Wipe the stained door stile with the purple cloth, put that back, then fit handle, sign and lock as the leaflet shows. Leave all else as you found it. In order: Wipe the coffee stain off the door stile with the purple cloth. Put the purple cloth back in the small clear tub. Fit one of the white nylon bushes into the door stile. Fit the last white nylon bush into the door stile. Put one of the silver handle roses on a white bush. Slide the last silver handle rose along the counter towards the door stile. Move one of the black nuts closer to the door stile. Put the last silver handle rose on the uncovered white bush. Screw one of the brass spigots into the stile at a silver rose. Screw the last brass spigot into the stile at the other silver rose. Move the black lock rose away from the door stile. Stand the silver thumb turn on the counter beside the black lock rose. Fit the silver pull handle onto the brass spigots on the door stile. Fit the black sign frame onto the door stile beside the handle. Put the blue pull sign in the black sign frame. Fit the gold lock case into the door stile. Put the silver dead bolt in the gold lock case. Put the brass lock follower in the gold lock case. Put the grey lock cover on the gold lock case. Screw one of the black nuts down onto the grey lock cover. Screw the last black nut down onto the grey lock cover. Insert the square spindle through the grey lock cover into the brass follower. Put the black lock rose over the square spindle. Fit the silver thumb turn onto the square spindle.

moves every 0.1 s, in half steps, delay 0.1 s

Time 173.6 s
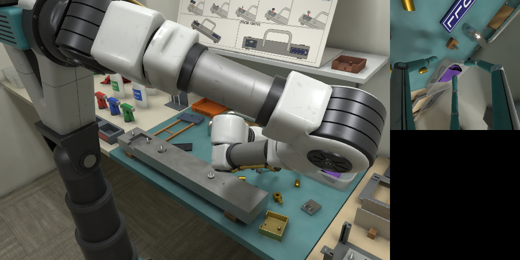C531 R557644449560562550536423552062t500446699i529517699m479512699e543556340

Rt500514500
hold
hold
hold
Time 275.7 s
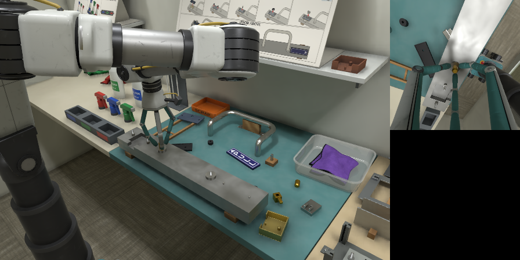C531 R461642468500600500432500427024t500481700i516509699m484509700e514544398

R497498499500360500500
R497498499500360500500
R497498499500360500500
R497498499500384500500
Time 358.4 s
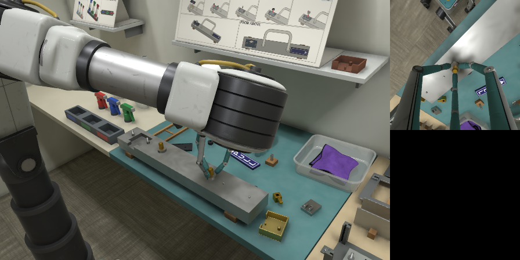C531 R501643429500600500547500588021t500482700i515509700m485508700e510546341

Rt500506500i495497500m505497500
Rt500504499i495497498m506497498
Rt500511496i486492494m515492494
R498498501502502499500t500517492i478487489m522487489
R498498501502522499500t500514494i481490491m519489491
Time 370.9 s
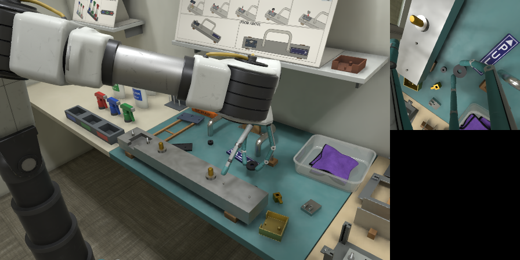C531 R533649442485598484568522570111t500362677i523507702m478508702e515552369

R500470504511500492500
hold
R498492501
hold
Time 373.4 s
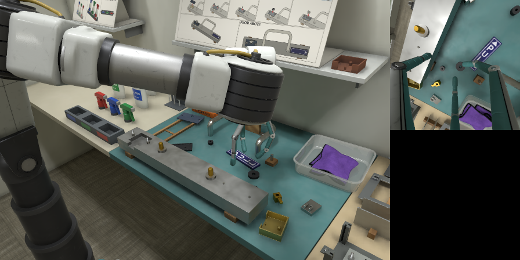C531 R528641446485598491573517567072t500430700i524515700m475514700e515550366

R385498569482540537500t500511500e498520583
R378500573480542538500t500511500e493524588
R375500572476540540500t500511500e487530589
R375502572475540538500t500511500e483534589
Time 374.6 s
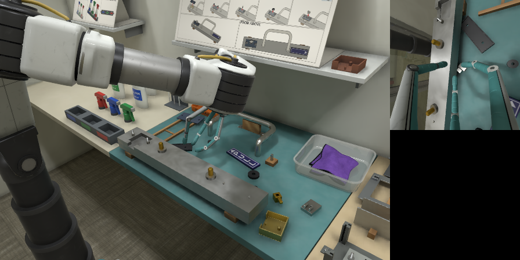C531 R488646468441579483576562522035t500471699i519511698m481511698e509561395

Rm494503502
Rt500483500
Rt500475502i501501500
Rt500475502
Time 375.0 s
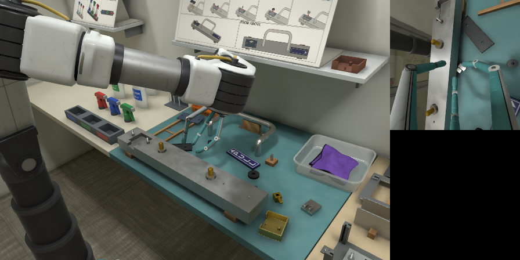C531 R488646468441579483576561522055t500454700i525514699m475514700e510561395

Rt500475499
Rt500475498
Rt500475496
Rt500475495
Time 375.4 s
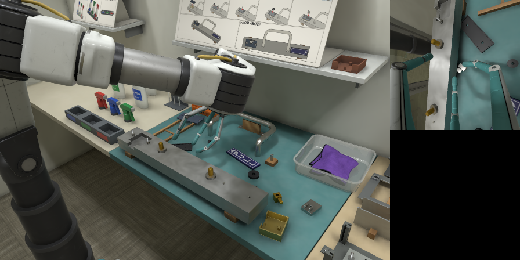C531 R488646468441579483576561522075t500425700i525514699m475514700e510561395

Rt500475493
Rt500479493
Rt500483494
Rt500488496
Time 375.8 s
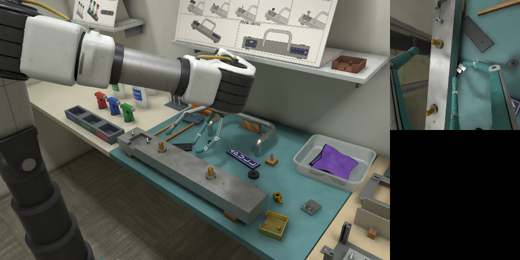C531 R488646468441579483576561522098t500391690i525514699m475514700e510561395

Rt500491497
Rt500491497
Rt500491497
Rt500491496
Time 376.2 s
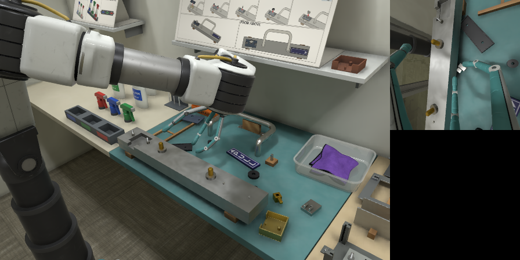C531 R488646468441579483576561522107t500378686i525514699m475514700e509561395

R497504495t500491495
R499516485t500491495
R498530480500498500500t500492496
R498540483t500494496
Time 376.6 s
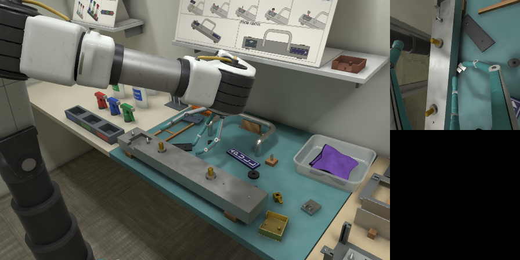C531 R488648467441579483576561522115t500366679i525515699m475514700e509562394

R497546490
R496550497
R495548498
R492544498
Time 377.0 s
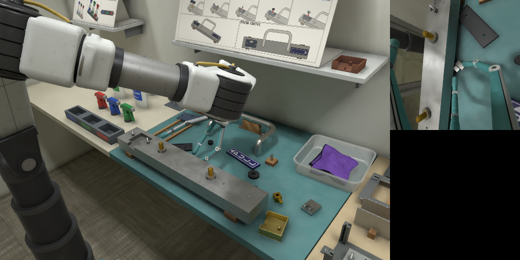C531 R488655465441579482576562522117t500363677i525515699m475514700e508565395

R485532497
R476518493
R476506493
hold
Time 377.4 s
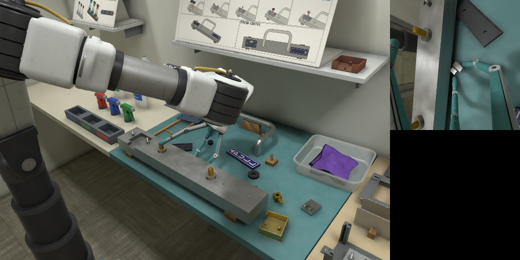C531 R485661465441579482576561523116t500363677i525514699m476514700e506568395

Rm499501499
Ri501500501m498502499
hold
Ri501501502m500501500
Rm501500501
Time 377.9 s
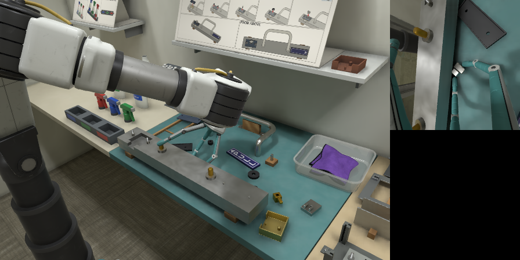C531 R484661465441579483576561523117t500363677i525513700m475515699e506568394

Ri501503501
Ri501504500
Ri502505499
R497498499i502505498
Ri502505498m499500500
hold
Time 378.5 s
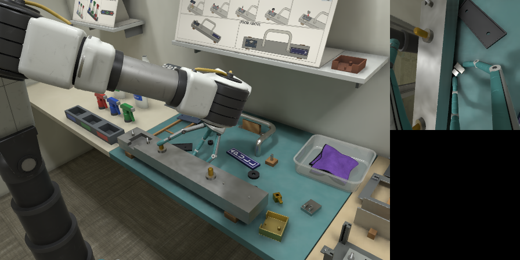C531 R484661464441579482576561523118t500363677i526516698m475514700e506568394

Ri500501501
Ri499499503
Ri496495503
R496498500i495494503
Ri491493501m510495500
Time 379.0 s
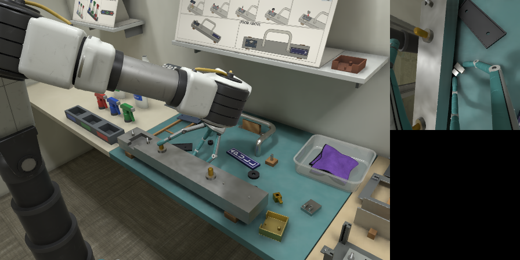C531 R484661464441579483576561523116t500363677i524513700m475514700e507568394

Ri488494499
Ri495498498
Ri494501496m512494498
Ri496504496m518492496
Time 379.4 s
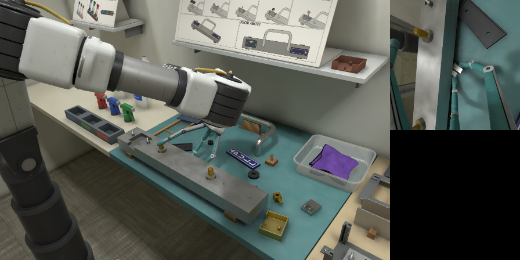C531 R484661465441579482576561523108t500363677i519508701m478511701e506568394

Ri493505496m519492495
Ri488503496m520494494
Ri482499496m519497494
Ri481496497m517500494
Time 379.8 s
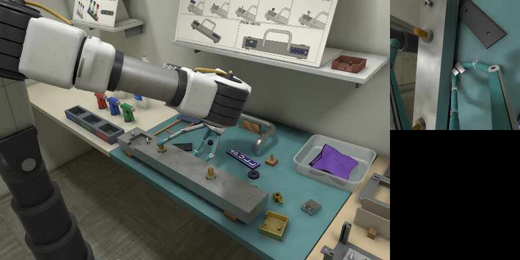C531 R484661464441579482576561523107t500363677i523515699m485506700e506568394

hold
hold
Ri492492500m500504499
Ri488488499m500506499
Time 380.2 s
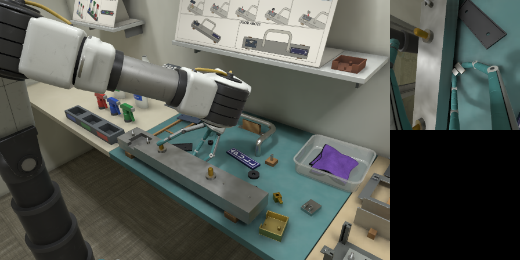C531 R484661465441579483576561523107t500363677i522514700m485506700e506568394

Ri488487498m501508498
Ri485490496m506505498
R504496503i487498495m512501497
R509496504i489507496m516495498
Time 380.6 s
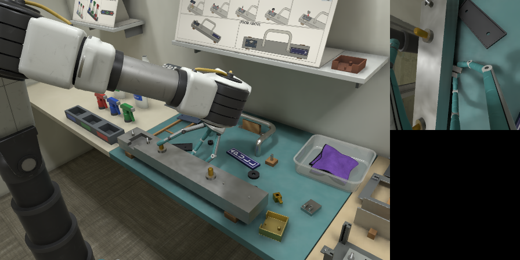C531 R484661465441579482576561522106t500363677i516502700m479514699e506568394

R515496508500498500500
R519498510
R525498512500496500500i501509501m508492498
R530498513i500511500m511489496
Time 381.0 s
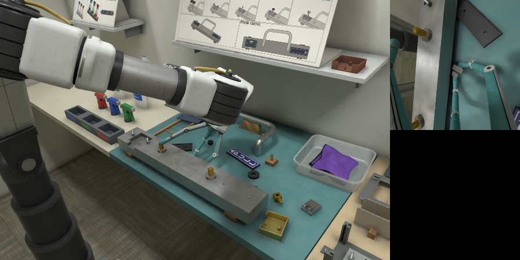C531 R486660466441579482575562523107t500363677i518507699m481513701e506568396

R533496514500496500500i497511500m513487495
R534498516500496500500i492503499m514491495
R533498514i487497498m513500496
R530500513499496498500i485493498m510511498e487492543
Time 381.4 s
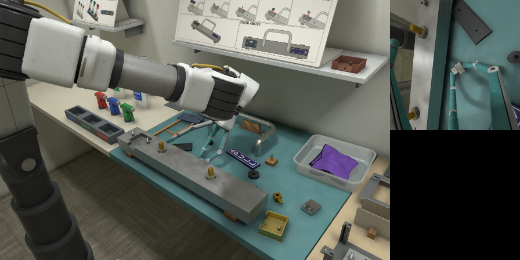C531 R493660468441578481574562525106t500363677i522517700m487498698e504568403

R521498509
hold
R501498502m501505501
Rm503503501
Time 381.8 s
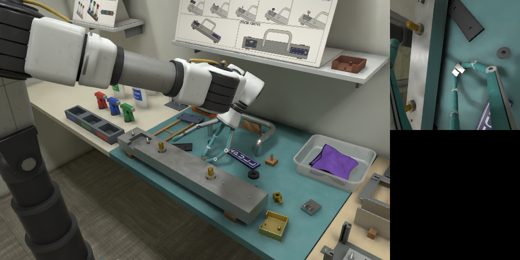C531 R496660470442579480574562525108t500363677i521514701m483510699e503566407

Rm506501500
Ri488497497m512498498
Ri488496497m517496495
Rm521494493
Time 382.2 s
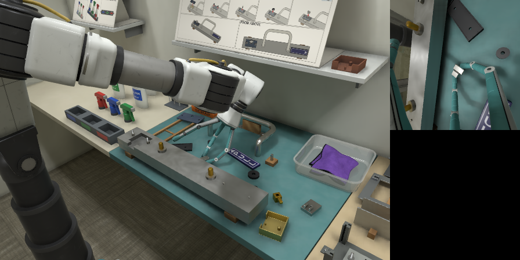C531 R496660470442579480574562526108t500363677i518511701m480511701e503566407

hold
Ri507505500m494503500
Ri511509499m489507501
Ri510510498m484509501
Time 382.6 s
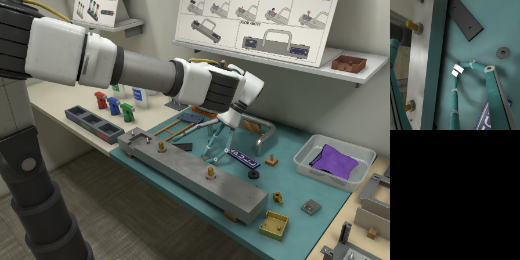C531 R496660470442579480574562526110t500363677i522513701m481511700e503567407

Ri508507499m493504501
Ri503504501m502499500
Ri498499503m510496500
Ri492495503m512494500
